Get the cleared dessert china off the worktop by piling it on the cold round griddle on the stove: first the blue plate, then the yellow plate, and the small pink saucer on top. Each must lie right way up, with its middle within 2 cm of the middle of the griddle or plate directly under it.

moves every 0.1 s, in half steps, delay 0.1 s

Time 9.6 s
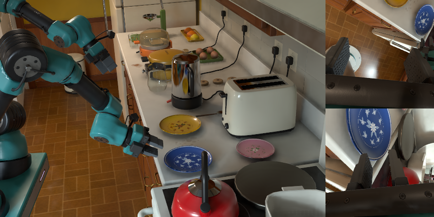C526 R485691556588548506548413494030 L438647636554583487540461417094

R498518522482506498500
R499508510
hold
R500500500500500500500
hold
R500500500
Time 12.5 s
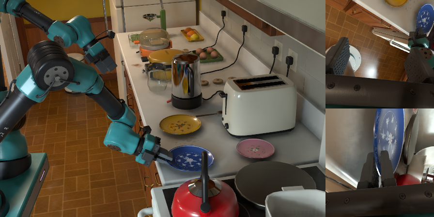C526 R494704560588547500547412500006 L438647636554583487540461417094

hold
R500496500
R500484500
R500470500
R500460500
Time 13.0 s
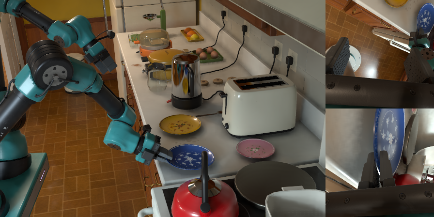C526 R494702560588548500548412500006 L438647636554583487540461417094

R500460500
R500472500
R500490500500500498500
hold
hold
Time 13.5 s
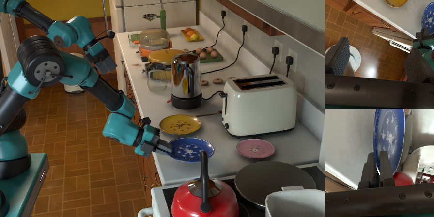C526 R494695560588547499547412500006 L438647636554583487540461417094

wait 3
R525496487500504498500
R551492472500508498500
R572490462502512498500
R584488456502514498500
R587490452500516498500
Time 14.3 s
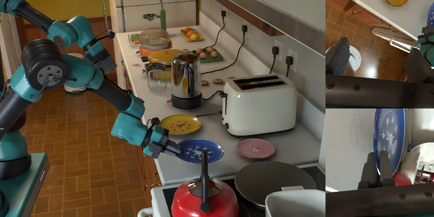C526 R504694554588547495547412497006 L438647636554583487540461417094

R591490450500516498500
R593494451502516498500
R591494451502516498500
R591498451500516498500
R589500452500516498500
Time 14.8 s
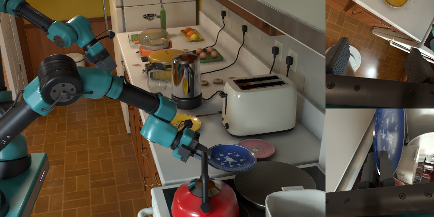C526 R529693541586547482546412489006 L438647636554583487540461417094

R589502452502516498500
R583502454502514498500
R570508464500508498500
R559514471
R546516477
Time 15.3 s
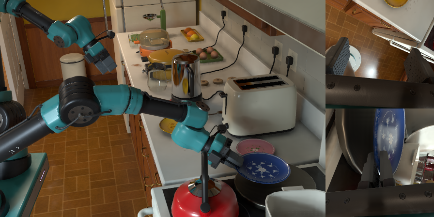C526 R551694529583547471544412483006 L438647636554583487540461417094

R534516482
R519518492
R506518499
hold
R500502500
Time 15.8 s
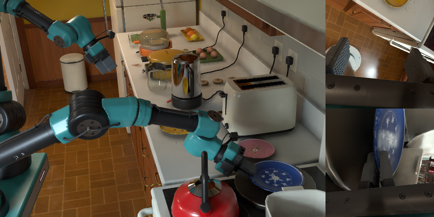C526 R559700525583547471544412483006 L438647636554583487540461417094

hold
hold
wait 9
R500500500500502500514
hold
hold
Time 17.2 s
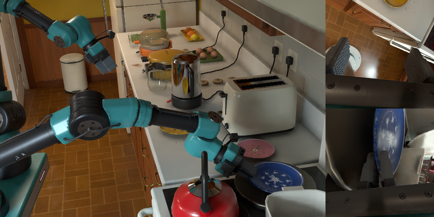C526 R559700525583547470544412482012 L438647636554583487540461417094

hold
R494498503
R483492508
R469486514
R458478517
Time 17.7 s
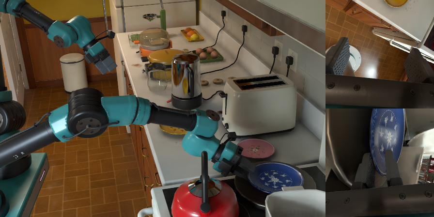C526 R557698526583547470543412482020 L438647636554583487540461417094

R449476526500496500500
R441480547500492500500
R435484568500488500510
R431488580498482502500
R429490584498480502500
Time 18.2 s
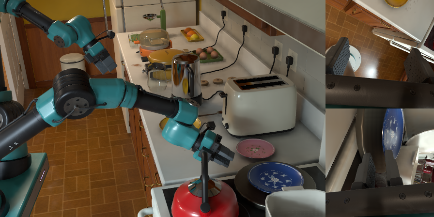C526 R541693539585546477544411486024 L438647636554583487540461417094

R429490588500480500500
R429492588500480500500
R428492591500480500500
R430496590500480500500
R430498590500478500500
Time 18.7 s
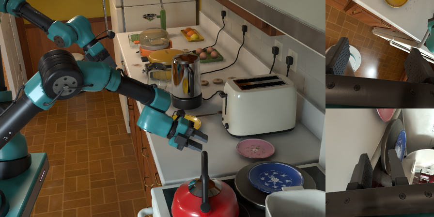C526 R521690563588546493546411495030 L438647636554583487540461417094

R429500588498478502500
R429502588498480502500
R428504591500480500500
R429506586500480500500
R427508589500478500500
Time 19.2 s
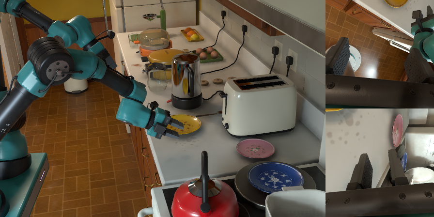C526 R502691587588547510546412505030 L438647636554583487540461417094

R426510591500478500500
R427510589500480500500
R429510588500480500500
R446514575500482500500
R479520549500490500500
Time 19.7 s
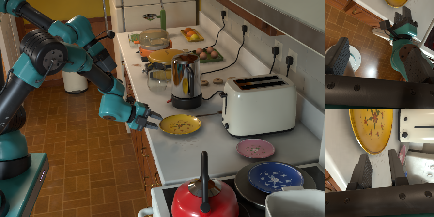C526 R482693611584547527545412514030 L438647636554583487540461417094

R501522528500494500500
hold
hold
R500500500
hold
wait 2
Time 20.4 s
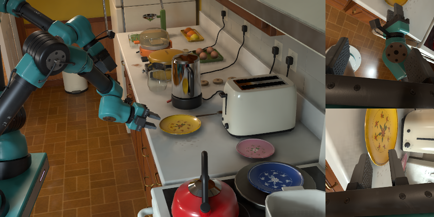C526 R482697616583547530544412516030 L438647636554583487540461417094

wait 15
R506514501
R514528502
R521534504
R523526503
R523518505
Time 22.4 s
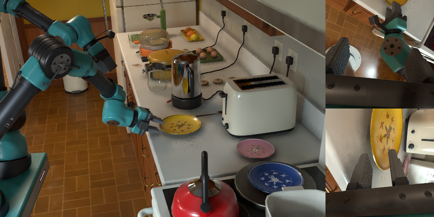C526 R485702617583547530544412516030 L438647636554583487540461417094

R521508508
R519504508
R519504506
R515504504
R513504505500500500470
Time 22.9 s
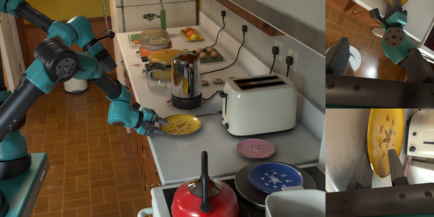C526 R490703618583547530544412516030 L438647636554583487540461417094

hold
hold
hold
hold
hold
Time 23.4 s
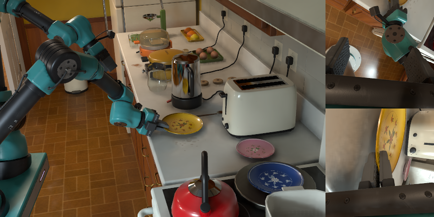C526 R491704619583547530544412516005 L438647636554583487540461417094

R500496500
R500486500
R500476500
R500468500
R500464500
R500476500
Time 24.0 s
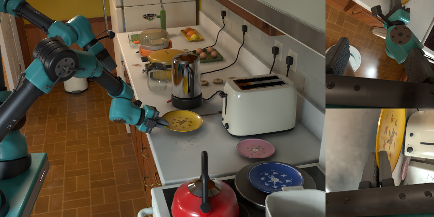C526 R491700619583547530545412516005 L438647636554583487540461417094

hold
R500498500
hold
hold
R500500500
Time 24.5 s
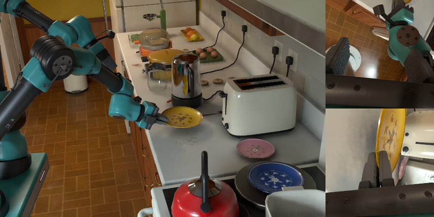C526 R491697619583547530545412516005 L438647636554583487540461417094

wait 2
R510494481500504498500
R523488453500510498500
R536482428500514500500
R544478410500518502500
R549476402500520502500
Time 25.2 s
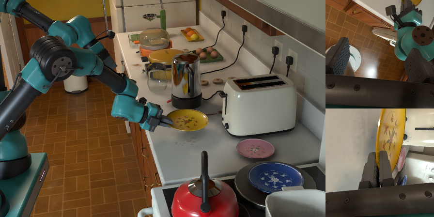C526 R497694607585548523546412513005 L438647636554583487540461417094

R549476400498520502500
R549478402498520500500
R554480403498522500500
R559482403498522500500
R562486408498520502500
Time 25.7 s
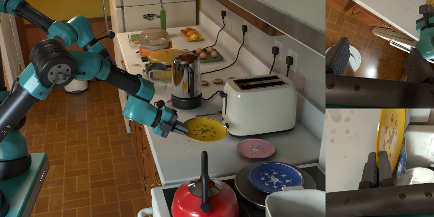C526 R511689580586550505550413504005 L438647636554583487540461417094

R566488410498522502500
R569490412498522500500
R575494413498522500500
R577496419498520500500
R580498421498520500500
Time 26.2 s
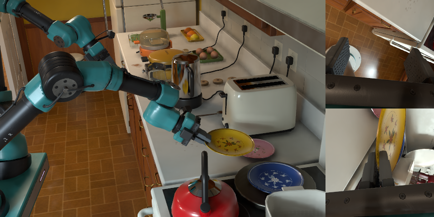C526 R530687556584552486552415496005 L438647636554583487540461417094

R580498423498520500500
R580502427498520500500
R578504427500520500500
R565508436500514500500
R550516444498508498500
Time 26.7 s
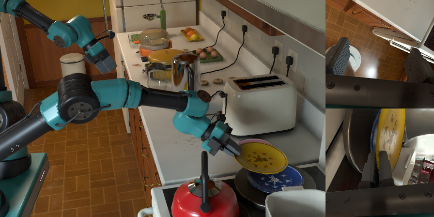C526 R551688535579554470552416486005 L438647636554583487540461417094

R537520456
R528524465
R519524476
R507522491
R502512500
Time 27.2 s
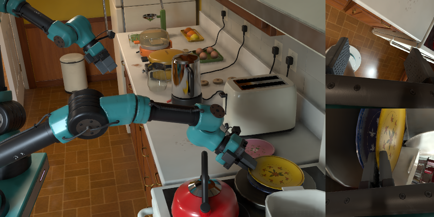C526 R559694525578553468552416486005 L438647636554583487540461417094

hold
R500500500500500500500
hold
hold
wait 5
R500500500500500500510
